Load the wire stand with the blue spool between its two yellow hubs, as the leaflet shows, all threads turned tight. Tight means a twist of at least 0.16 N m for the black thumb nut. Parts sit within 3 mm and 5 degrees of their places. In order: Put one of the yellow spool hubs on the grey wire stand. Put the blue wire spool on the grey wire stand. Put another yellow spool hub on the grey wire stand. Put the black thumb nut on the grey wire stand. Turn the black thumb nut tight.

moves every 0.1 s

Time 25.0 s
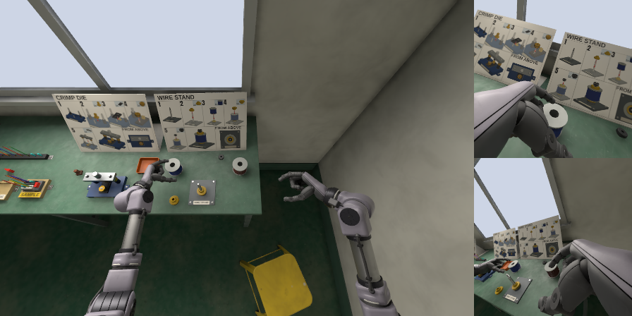C562 R547658307418557493492500600036t515511624i524582626m505544574r489540566l473538559e592645205 L425694342565565540553500415061t515506625i525402626m505456574r489460566l473463559e424647223 E500562

L477502514504494496500
L485502509503496498500
L492501505
hold
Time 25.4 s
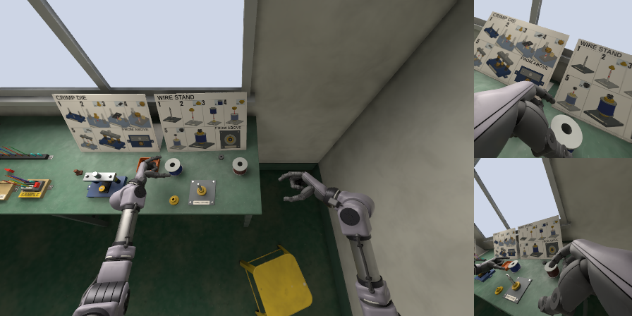C562 R547658307418557493492500600036t515511624i524582626m505544574r489540566l473538559e592645205 L417694346565560547558501418061t515506625i525402626m505456574r489460566l473463559e421645227 E500562

L500500500500499500500
hold
hold
hold
Lt500501500i500499500m500500503
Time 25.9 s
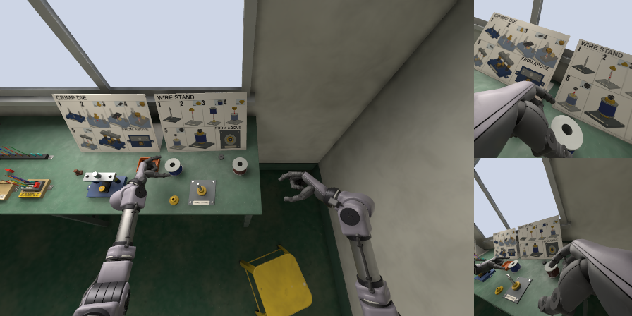C562 R547658307418557493492500600036t515511624i524582626m505544574r489540566l473538559e592645205 L417694346564560547559501419061t515506625i525402626m505456574r489460566l473463559e421645227 E500562

Lt500502500i500497500m500498518
Lt500504499i501495499m500482539
Lt500505499i501494499m500450546
Lm500445533
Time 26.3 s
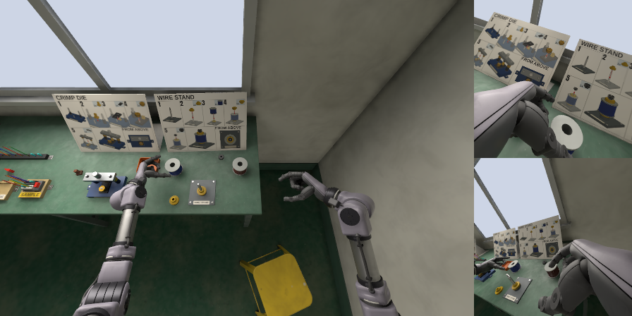C562 R547658307418557493492500600036t515511624i524582626m505544574r489540566l473538559e592645205 L417694346564560547559501419076t515509624i526397625m505439614r489460566l473463559e421645227 E500562

Lt500503499m500461513
Lm500479501
Lm500490499
hold
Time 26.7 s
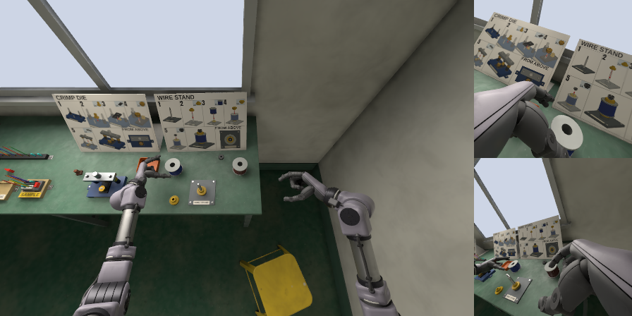C562 R547658307418557493492500600036t515511624i524582626m505544574r489540566l473538559e592645205 L417694346564560547559501419096t515512623i526396625m505396626r489460566l473463559e421645227 E500562

Lt500497501i500501500m500498499
L502504501500498500500t500494502i500504501m500503500
L506509503500495500500i500504500m500505499
L511512504500494500500t500496501i500501499m500505500
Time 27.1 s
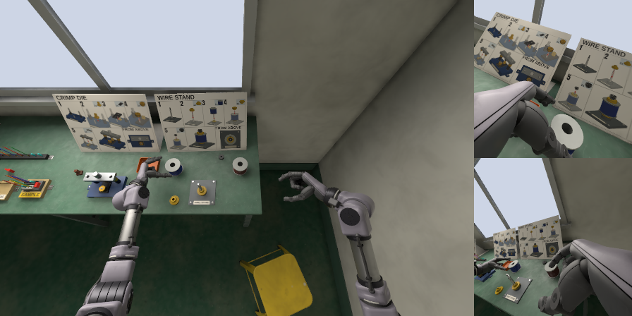C562 R547658307418557493492500600036t515511624i524582626m505544574r489540566l473538559e593645205 L418695347563560549560501420095t515509624i525402627m505395625r489460566l473463559e424646228 E500562

L512514506500495500500i500497499m500499500
L510514507500497500500t500495501m500502501r500500499
L508513507t500500499i501493498m500503500r500500501
L507511506t500498499i500497498m500507500r500500501
